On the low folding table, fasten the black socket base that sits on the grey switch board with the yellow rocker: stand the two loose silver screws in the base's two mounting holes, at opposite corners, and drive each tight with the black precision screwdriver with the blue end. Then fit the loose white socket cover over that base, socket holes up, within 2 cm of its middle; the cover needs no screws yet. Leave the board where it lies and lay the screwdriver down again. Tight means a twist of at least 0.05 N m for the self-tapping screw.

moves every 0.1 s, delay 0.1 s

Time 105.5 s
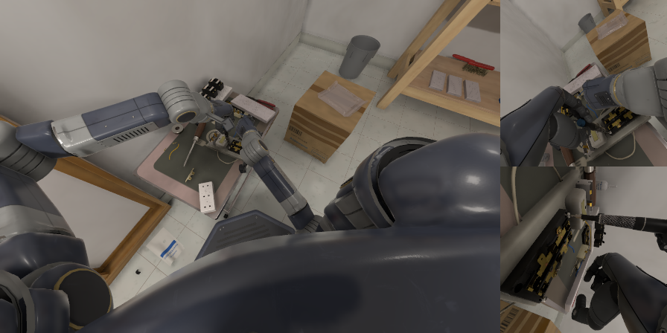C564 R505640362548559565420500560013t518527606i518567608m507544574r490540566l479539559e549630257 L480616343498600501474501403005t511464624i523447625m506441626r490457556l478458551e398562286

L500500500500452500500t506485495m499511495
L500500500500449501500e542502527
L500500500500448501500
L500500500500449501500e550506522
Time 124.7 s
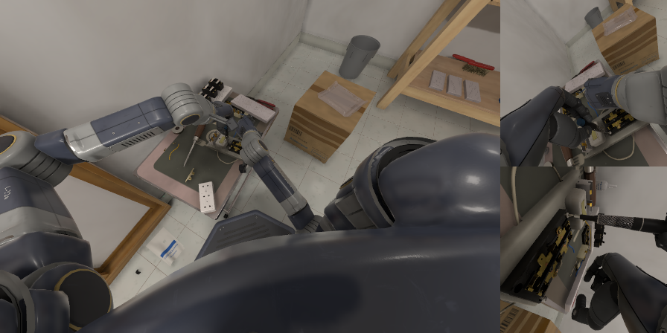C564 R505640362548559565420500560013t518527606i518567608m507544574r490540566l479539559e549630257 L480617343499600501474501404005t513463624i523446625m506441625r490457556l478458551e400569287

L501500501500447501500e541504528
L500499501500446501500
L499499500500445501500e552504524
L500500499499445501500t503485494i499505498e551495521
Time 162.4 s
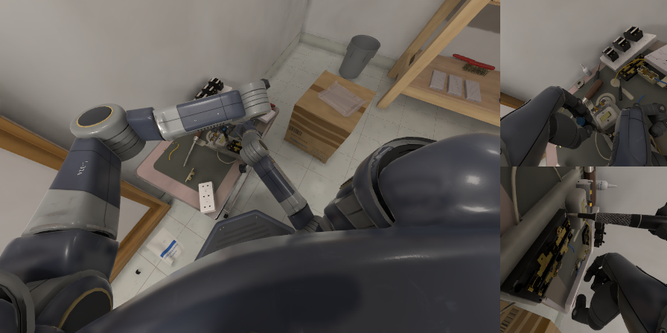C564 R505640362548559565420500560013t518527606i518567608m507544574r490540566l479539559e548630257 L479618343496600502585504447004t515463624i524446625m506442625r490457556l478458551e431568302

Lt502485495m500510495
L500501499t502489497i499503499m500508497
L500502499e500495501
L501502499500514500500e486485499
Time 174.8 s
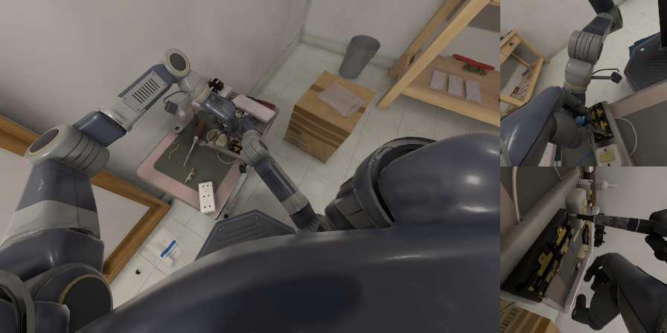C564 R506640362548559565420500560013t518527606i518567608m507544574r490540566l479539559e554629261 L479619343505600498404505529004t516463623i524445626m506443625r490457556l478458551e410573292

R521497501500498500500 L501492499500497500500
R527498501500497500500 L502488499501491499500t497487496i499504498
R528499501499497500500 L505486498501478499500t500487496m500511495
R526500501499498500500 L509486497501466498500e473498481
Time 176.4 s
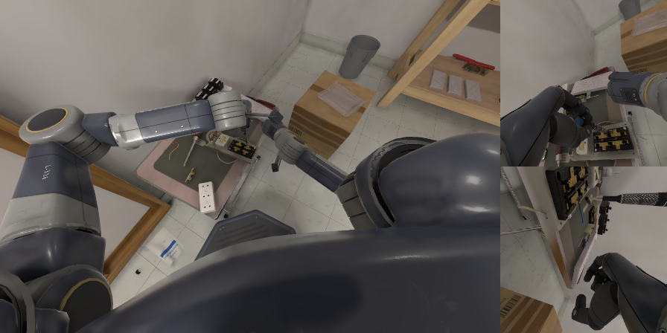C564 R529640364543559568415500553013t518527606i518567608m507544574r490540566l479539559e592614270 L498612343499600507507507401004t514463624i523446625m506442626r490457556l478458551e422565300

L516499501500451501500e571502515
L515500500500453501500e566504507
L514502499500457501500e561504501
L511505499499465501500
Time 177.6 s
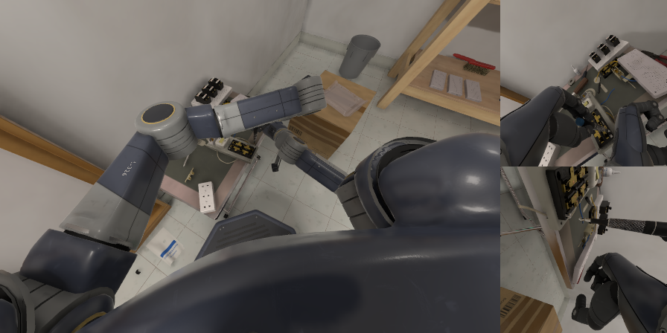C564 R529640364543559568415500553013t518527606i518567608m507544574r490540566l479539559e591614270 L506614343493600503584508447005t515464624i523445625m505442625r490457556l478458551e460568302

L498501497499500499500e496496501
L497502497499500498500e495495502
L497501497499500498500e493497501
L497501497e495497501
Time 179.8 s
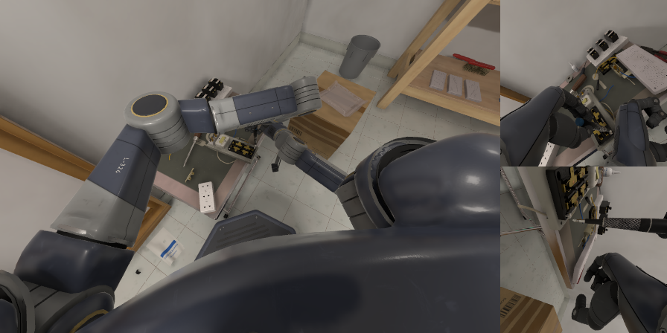C564 R529640364543559568415500553013t518527606i518567608m507544574r490540566l479539559e591614270 L506616342496600500585504447005t515464624i524445625m507442626r490457556l478458551e457563303

hold
L500501499
hold
hold
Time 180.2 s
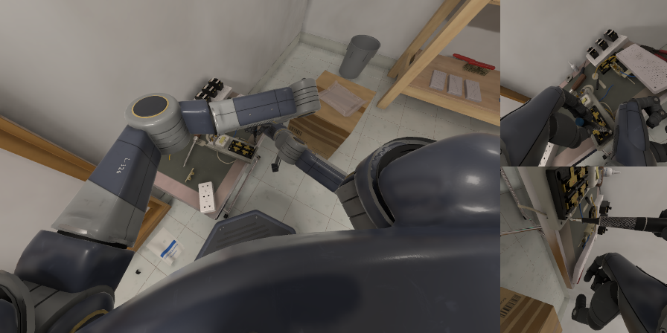C564 R529640364543559568415500553013t518527606i518567608m507544574r490540566l479539559e591614270 L506618342496600500585504447005t515464624i524445625m507442626r490457556l478458551e457564303

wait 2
L499497499
L499496499
L499496499
L499497498e501494501
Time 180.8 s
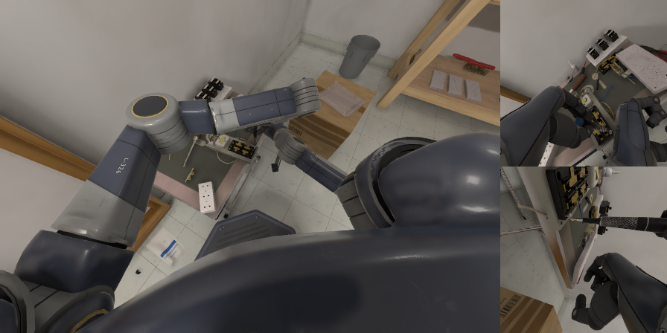C564 R529640364543559568415500553013t518527606i518567608m507544574r490540566l479539559e591614270 L506617342496600500585503447005t515464624i524445625m507442626r490457556l478458551e457564303

L499498497e499492501
Le500492501
L499499498
L499499498
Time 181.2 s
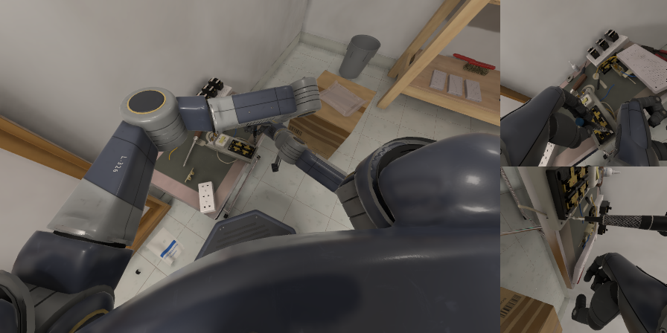C564 R529640364543559568415500553013t518527606i518567608m507544574r490540566l479539559e591614270 L506616342496600500585504447005t515464624i524445625m507442626r490457556l478458551e457560304

hold
Lt501490497i499503499
hold
hold
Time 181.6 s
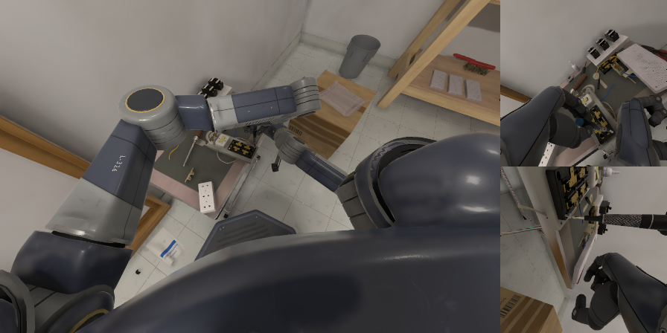C564 R529640364543559568415500553013t518527606i518567608m507544574r490540566l479539559e591614270 L505616341496600500585503447005t515464624i524445625m507442626r490457556l478458551e457560304

L499499499e499496500
Le499494500
L499500499e500494500
L499501499e500495500
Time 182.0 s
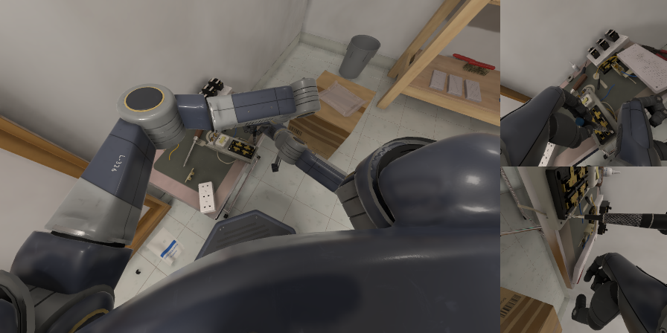C564 R529640364543559568415500553013t518527606i518567608m507544574r490540566l479539559e591614270 L505617341496600500585504447005t515464624i524445625m507442626r490457556l478458551e457559304

L500502499e500496500
hold
L499500499
Lt500489497i499504499m499508496
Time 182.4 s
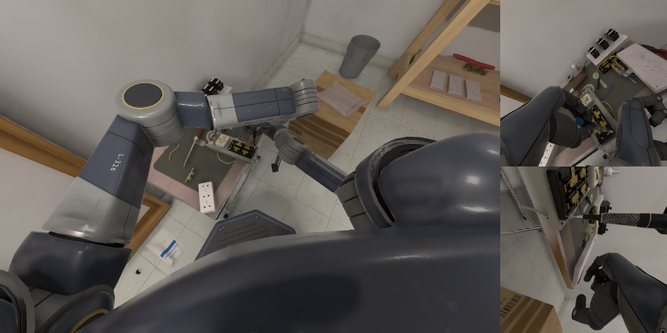C564 R529640364543559568415500553013t518527606i518567608m507544574r490540566l479539559e591614270 L505617341496600500585503447005t515464624i524445625m507442626r490457556l478458551e457557304

Lt500490497
L500500499
hold
hold
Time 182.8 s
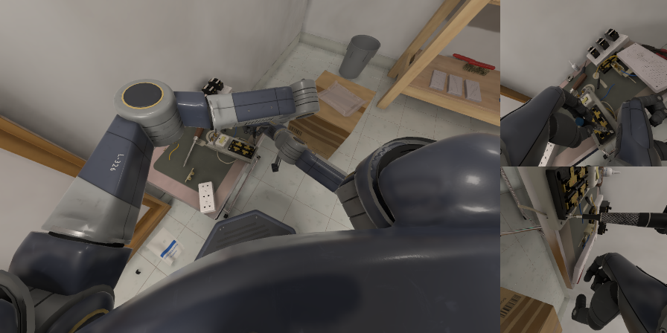C564 R529640364543559568415500553013t518527606i518567608m507544574r490540566l479539559e591614270 L505617341496600500585504447005t515463624i524445625m506442625r490457556l478458551e457558304

L500501500
L500501501
L501501502t500488496i499505498m500509496
L502501503t501487495m500509495
L502501502t501486495i498506498m500510495
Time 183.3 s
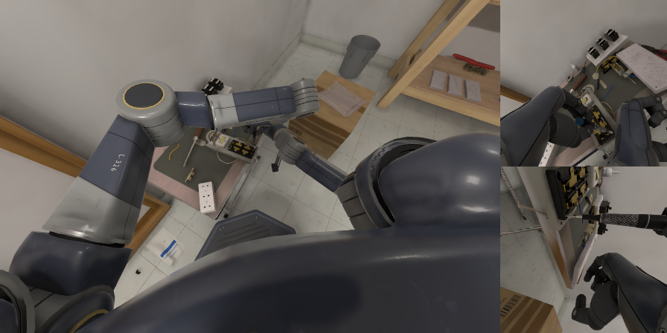C564 R529640364543559568415500553013t518527606i518567608m507544574r490540566l479539559e591614270 L506617342496600500585504447005t515463624i524445625m506442625r490457556l478458551e458558304

L501501501
Lm500509496
hold
hold
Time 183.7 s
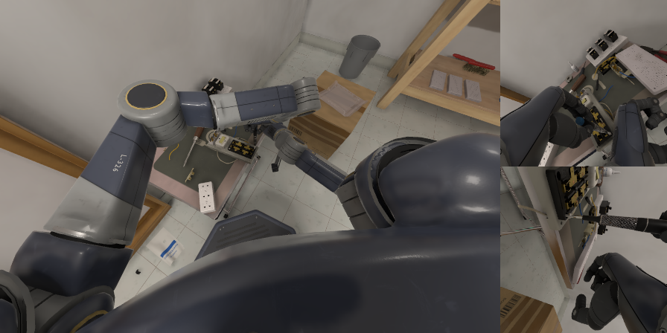C564 R529640364543559568415500553013t518527606i518567608m507544574r490540566l479539559e591615270 L506617343496600500585504447005t516463624i524445625m506442625r490457556l478458551e458558304

hold
L500501499500504500500
L500501499500523500500
L500501498500543499500e459490504
L499502498500552499500
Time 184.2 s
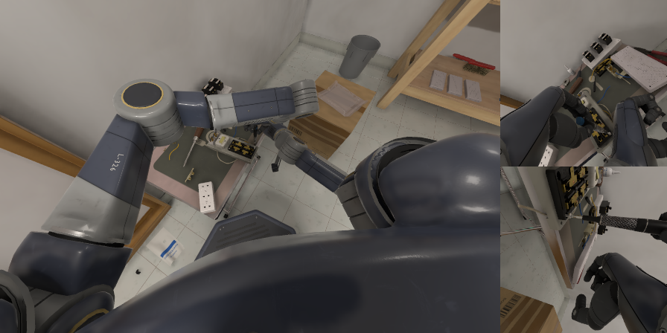C564 R529640364543559568415500553013t518527606i518567608m507544574r490540566l479539559e591615270 L506617343496600501570504429005t516463624i524445626m506442625r490457556l478458551e449555305

L498502498500554500500e446490497
L499502497500555500500t498486495
L499502497500555500500e444496488
L498502498500551499500
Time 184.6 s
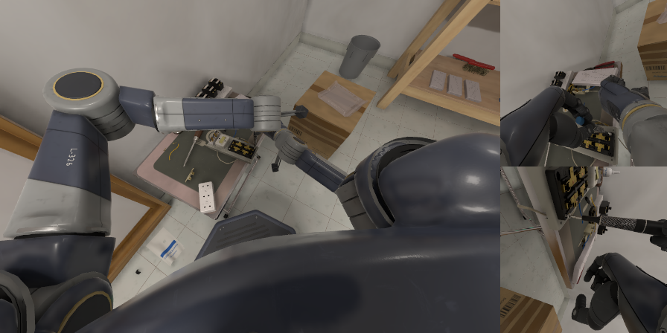C564 R529640364543559568415500553013t518527606i518567608m507544574r490540566l479539559e591614270 L506617343498600504496504400005t517463624i524444626m506443625r490457556l478458551e426552302

L498502498499546499500e462493486
L499502498499541500500
L499502499500536500500e482500492
L498502499500533499500
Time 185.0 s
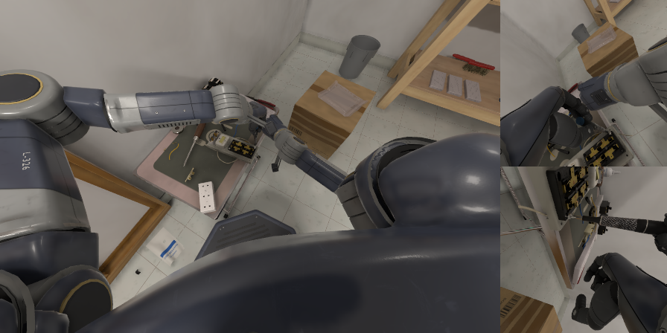C564 R529640364543559568415500553013t518527606i518567608m507544574r490540566l479539559e592614270 L506617343499600504435502424005t517463624i524445626m506443625r490457556l478458551e414550297

L498502500500531499500t497487495
L499502500500532499500
L499501500500533499500e502540499
L499501499500534499500e510546500
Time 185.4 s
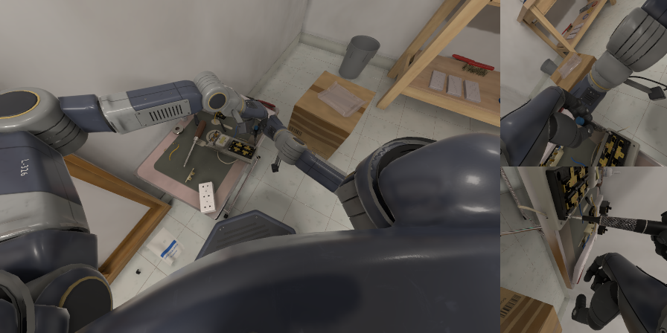C564 R529641364543559568415500553013t518527606i518567608m507544574r490540566l479539559e591615270 L505618343502600504408503462005t517463624i524445626m506443625r490457556l478458551e412561296

L500501499500539500500e525545504
L499501499499545501500e538530509
L500501498499538500500
L500501498500519499500
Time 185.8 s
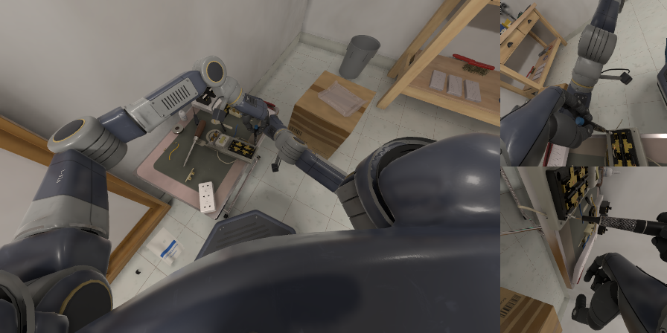C564 R529640364543559568415500553013t518527606i518567608m507544574r490540566l479539559e592614270 L505617343504600501402503520005t516463624i524445626m506443625r490457556l478458551e425573299

L499501499500505500500
hold
Lt496487495m500508496
L500500499
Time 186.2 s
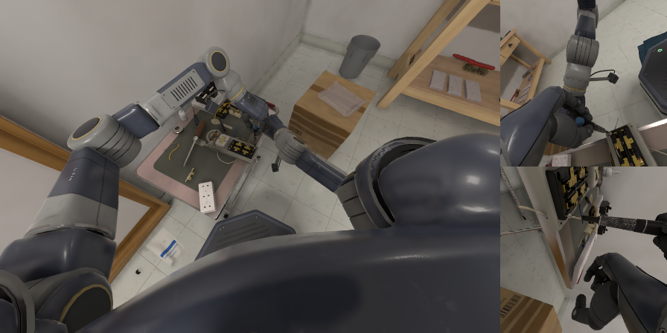C564 R529640364543559568415500553013t518527606i518567608m507544574r490540566l479539559e592614270 L505617343504600501404504529005t516463624i524445626m506442625r490457556l478458551e426573299

L500499499
L500499499500489500500
L500499499500469501500
L499499499500457500500t499489497i499505498e466498487
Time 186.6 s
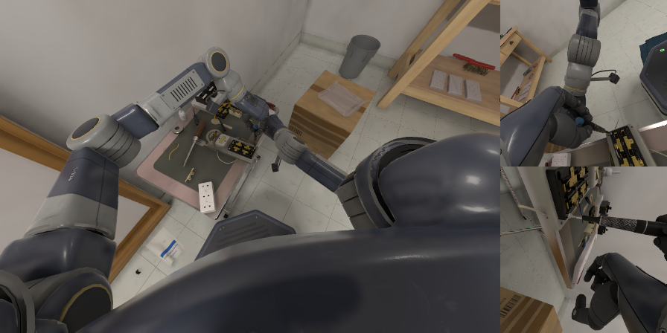C564 R529640364543559568415500553013t518527606i518567608m507544574r490540566l479539559e591614270 L505617343503600501401503516005t513463624i523446625m507441625r490457556l478458551e421574297

L500499499501457499500t501488496
L500499498500461500500t502486495
L501499498500462500500m499510495e491493497
L500499499500462500500
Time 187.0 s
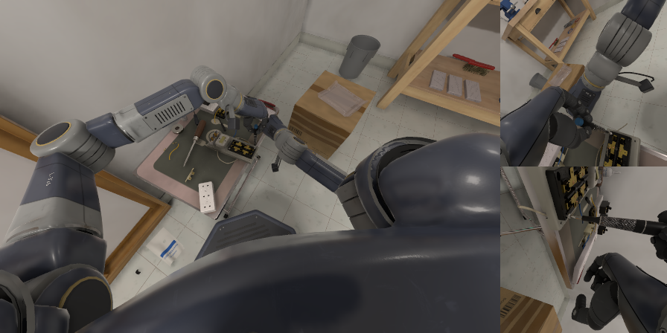C564 R529640364543559568415500553013t518527606i518567608m507544574r490540566l479539559e592614270 L505617343501600503411503455005t513464624i524447625m507441625r490457556l478458551e412570294

L500499499500462500500
L501500500500460500500
L501499500500456500500t503486495
L500499500500452500500e534499514
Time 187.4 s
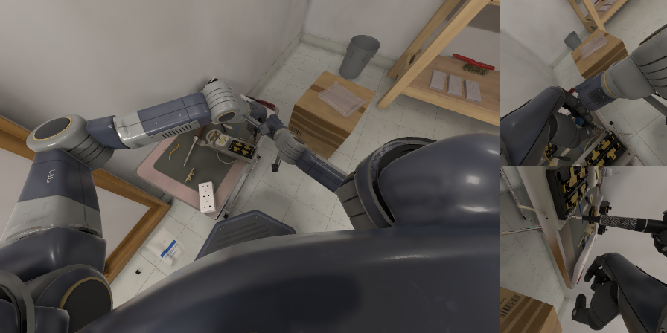C564 R529640364543559568415500553013t518527606i518567608m507544574r490540566l479539559e592614270 L506617343500600503451503413005t513463624i524446625m506441625r490457556l478458551e418570297

L500499500501448500500
L500499501501446501500e553502513
L500500500500446501500
L500499499499445501500e558500505
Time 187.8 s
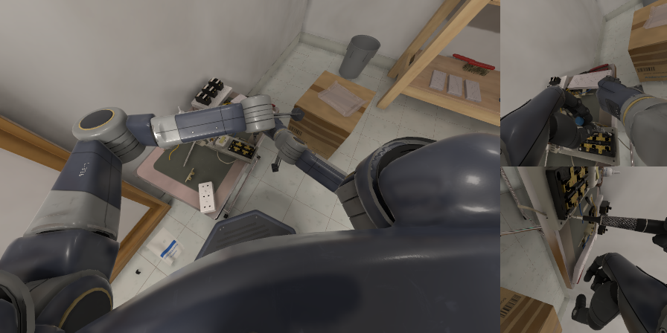C564 R529640364543559568415500553013t518527606i518567608m507544574r490540566l479539559e591614270 L506617343498600503527504404005t514463624i524446625m506441625r490457556l478458551e439571303

L499500499499445501500
L499499498500454501500
L499500497499475501500
Lt502487496i498506498
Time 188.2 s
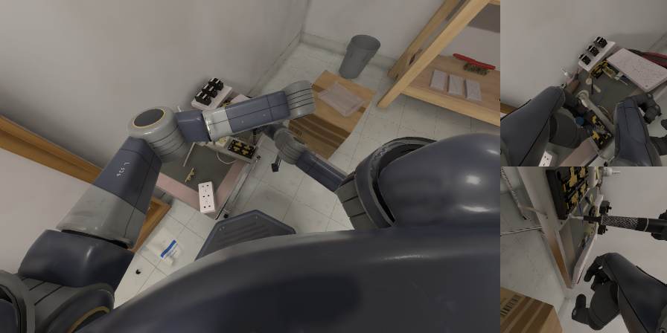C564 R529640364543559568415500553013t518527606i518567608m507544574r490540566l479539559e591614270 L505617343496600501584504445005t514463624i524446625m506441625r490457556l478458551e457571302

Lt502488497i498505498m500509496
Lt502491498i499504499m500508497
L500500499
L500501499t501491497i499504498
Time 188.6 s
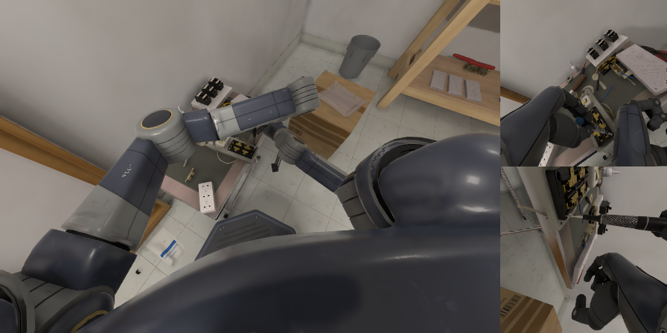C564 R529640364543559568415500553013t518527606i518567608m507544574r490540566l479539559e591614270 L505617343496600500585503447005t515464624i524445626m506442625r490457556l478458551e458571302

L500502499500509500500
L500502499500529500500e472499503
L499501499500546500500t501489496i498505498
L499501498500553500500t501488496i498506498m499509496e445497500
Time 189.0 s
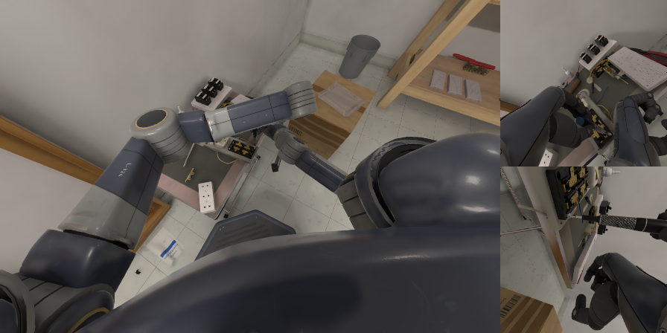C564 R529640364543559568415500553013t518527606i518567608m507544574r490540566l479539559e591614270 L505617343496600501566504425005t516464624i524445625m506442625r490457556l478458551e447571303

L499502498500555500500t499486495i498508497
L499501497500555500500m500508496e442498490
L499501497499553499500
L499501498499550499500t497487495e454498485
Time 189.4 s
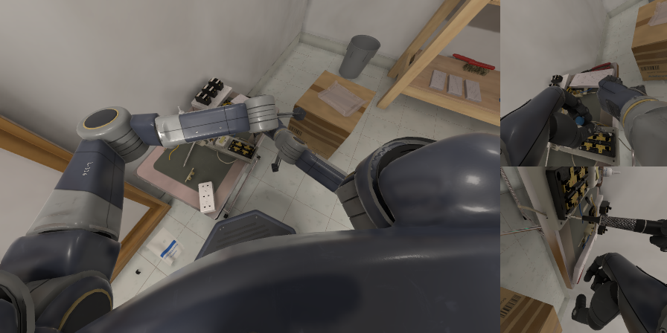C564 R529640364543559568415500553013t518527606i518567608m507544574r490540566l479539559e591614270 L506618343498600504490503401004t518463624i523444625m506443625r490457556l478458551e424570299

L499502498500547499500e463491487
L499502498500543500500
L498502499500539500500
L498501500499538499500
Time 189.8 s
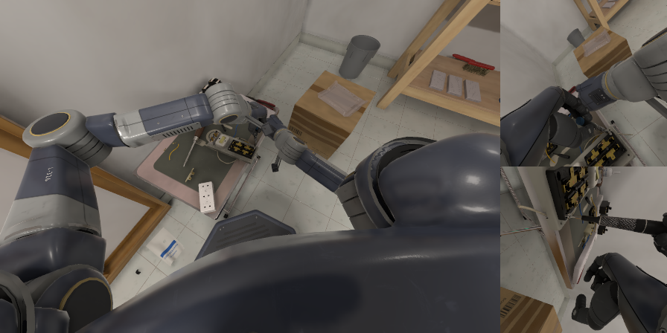C564 R529640364543559568415500553013t518527606i518567608m507544574r490540566l479539559e592614270 L506617343500600504430503429005t517463624i524444625m506443625r490457556l478458551e413567295

L498501500499538499500
L499501500500538499500
L500501499500539499500t496487496m500507497e516512505
L500501499499543500500
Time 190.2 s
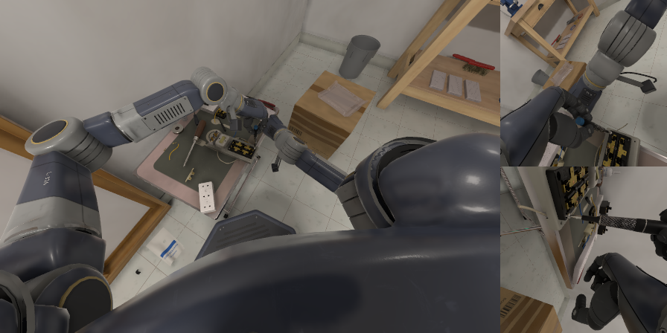C564 R529640364543559568415500553013t518527606i518567608m507544574r490540566l479539559e592614270 L505617343502600503402503478005t517463624i524444625m506443625r490457556l478458551e415572296

L499501499499545500500
L500501498499531499500
L500501498500512499500t496486495e511497505
hold
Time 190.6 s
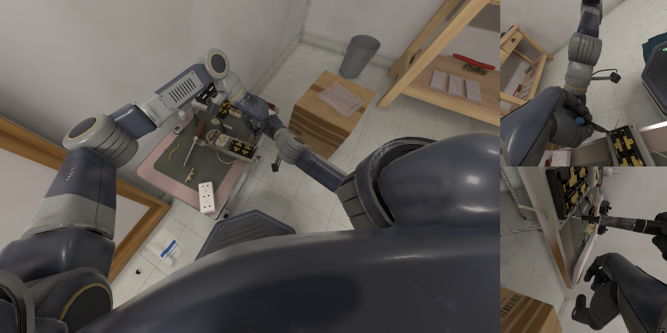C564 R529640364543559568415500553013t518527606i518567608m507544574r490540566l479539559e591614270 L505617343504600501404504529005t517463624i523445625m506443625r490457556l478458551e425572299

hold
hold
hold
L499500499
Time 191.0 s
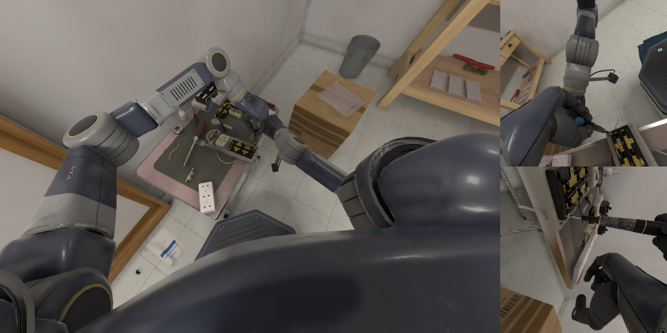C564 R529640364543559568415500553013t518527606i518567608m507544574r490540566l479539559e592614270 L506617343504600501404504529005t516463624i523445625m506443625r490457556l478458551e425572299

L499499499499497501500
L499499500500479501500
L500499500500461500500
L499499498500457499500i499506498e468493488
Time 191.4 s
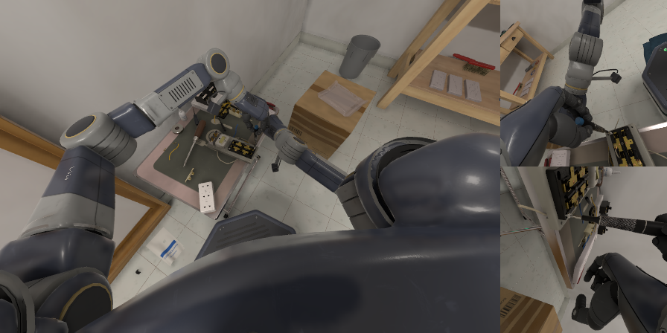C564 R529640364543559568415500553013t518527606i518567608m507544574r490540566l479539559e591614270 L505617343503600502400503508005t514463624i523446625m506442625r490457556l478458551e418572297

L500499498500460500500
L500499499500462500500t501487495i499504498m500510495e488491496
L500499499500463500500
L500499499500464500500
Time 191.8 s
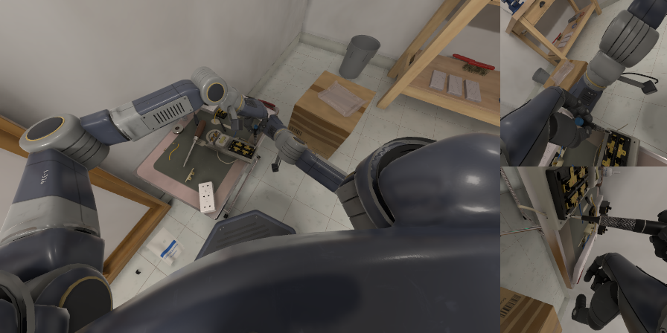C564 R529640364543559568415500553013t518527606i518567608m507544574r490540566l479539559e592614270 L505617343501600503414503450005t512464624i524447624m507441625r490457556l478458551e412567295

L501499499501463500500t502486495i499504499m499509496
L501499499501460500500
L500499500500457499500e527498512
L500499500500453500500
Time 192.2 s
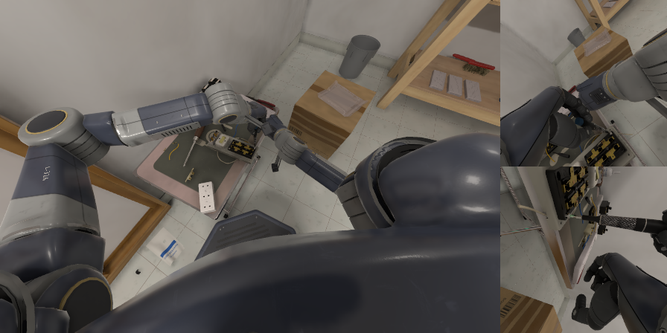C564 R529640364543559568415500553013t518527606i518567608m507544574r490540566l479539559e592614270 L505617343500600504455503411005t513464624i524446625m507441625r490457556l478458551e419566298

L500499500500448501500t503486495m499510495e547501515
L500500500500446500500
L499499500500446501500e556504508
L499500499500445501500
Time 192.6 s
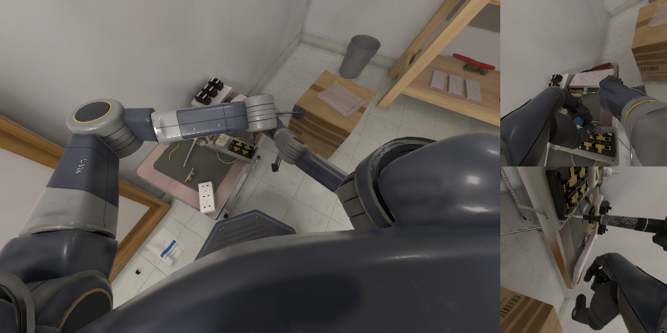C564 R529640364543559568415500553013t518527606i518567608m507544574r490540566l479539559e591614270 L505617343498600503531503405005t514463624i524446625m506442625r490457556l478458551e440567303

L500500498500445501500e556503499
L499500497499458501500
L499499497499480501500
L499500498
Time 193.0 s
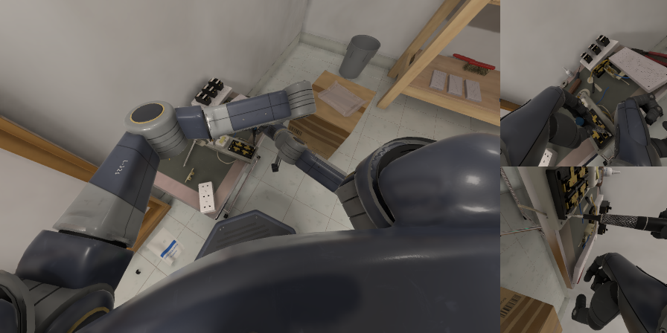C564 R529640364543559568415500553013t518527606i518567608m507544574r490540566l479539559e591615270 L505617343496600501584504446005t514463624i524446625m506442625r490457556l478458551e457568303

Lt502488496m500509496
L500500499500500500500t502491497i499503498m500507497
L500499499
L500498500
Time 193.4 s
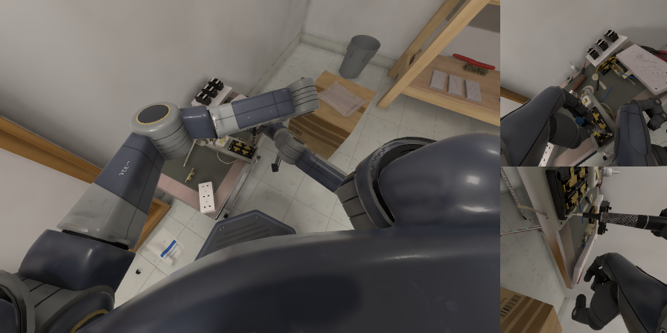C564 R529640364543559568415500553013t518527606i518567608m507544574r490540566l479539559e591615270 L505617343496600500585504447005t515464624i524445625m506442625r490457556l478458551e457568303

L501498500
L501499500
L501499500
L501499501
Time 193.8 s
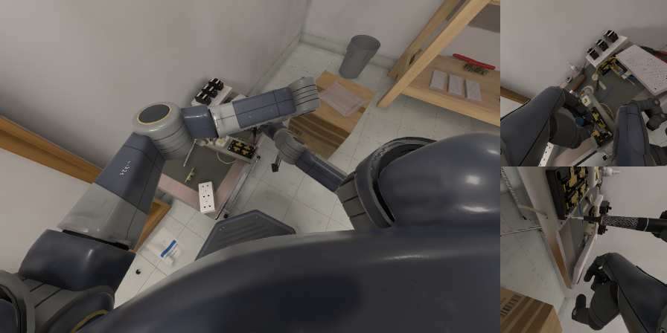C564 R529640364543559568415500553013t518527606i518567608m507544574r490540566l479539559e591615270 L505617343496600500585504447005t515464624i524445625m506442625r490457556l478458551e458568303

hold
hold
hold
L499499498
hold
